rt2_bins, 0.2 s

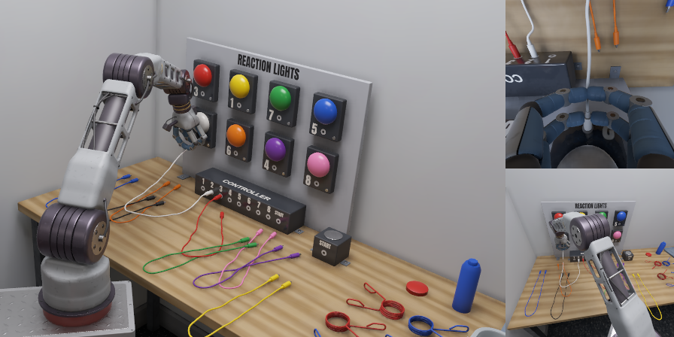R 963 -356 155, 19 -25 -95, 80 60 0, 0, tips 18 -8 131, 18 3 133, -18 8 131, -18 -14 131. Base. Camera -925 -72 893, 89 -24 -39, -23 -97 8

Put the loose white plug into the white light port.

0 130 125 129 128 128 128 255 128 128 128 128 128 128 128 127 127 128 128 128 128 128 128
